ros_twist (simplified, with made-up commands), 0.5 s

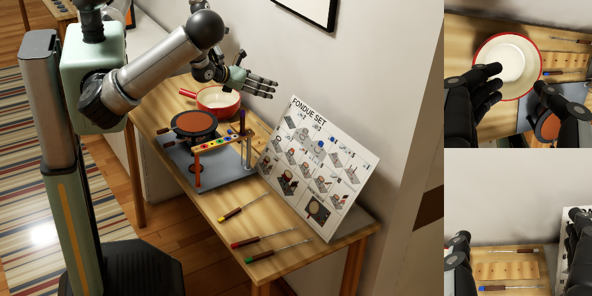R 582 41 295, 86 32 -40, 35 -94 0, 126, tips 0 -76 145, 23 74 146, 0 74 147, -23 75 147. L 490 363 203, 25 -24 -94, 31 -90 31, 42, tips 0 31 145, 23 -29 147, 0 -29 147, -23 -30 147. Base. Camera 207 -1468 1135, 13 80 -59, 99 -16 -1

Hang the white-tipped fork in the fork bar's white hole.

right_twist: {linear: {x: 0.019, y: 0.003, z: -0.058}, angular: {x: 0.45, y: 0.28, z: -0.25}}
right_gripper: {position: 0.113}
right_thumb: {thumb_x: 0.000, thumb_y: 0.023, thumb_z: 0.000}
right_index: {index_x: 0.000, index_y: -0.023, index_z: 0.001}
right_middle: {middle_x: 0.000, middle_y: -0.022, middle_z: 0.000}
right_ring: {ring_x: 0.000, ring_y: -0.023, ring_z: 0.000}
left_twist: {linear: {x: 0.000, y: 0.000, z: 0.000}, angular: {x: 0.00, y: 0.00, z: 0.00}}
left_gripper: {position: 0.042}
left_thumb: {thumb_x: 0.000, thumb_y: 0.000, thumb_z: 0.000}
left_index: {index_x: 0.000, index_y: 0.000, index_z: 0.000}
left_middle: {middle_x: 0.000, middle_y: 0.000, middle_z: 0.000}
left_ring: {ring_x: 0.000, ring_y: 0.000, ring_z: 0.000}
cmd_vel: {linear: {x: 0.000, y: 0.000}, angular: {z: 0.000}}
